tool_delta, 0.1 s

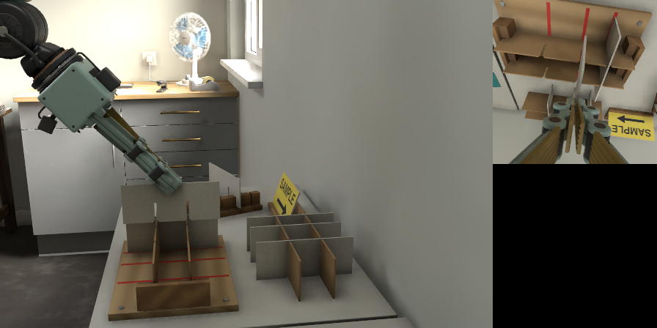R -140 265 890, 65 75 9, -13 0 99, 2. Base. Camera 433, 0 26 97, 100 1 0

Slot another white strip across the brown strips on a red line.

R506501506500500500499 B500500500
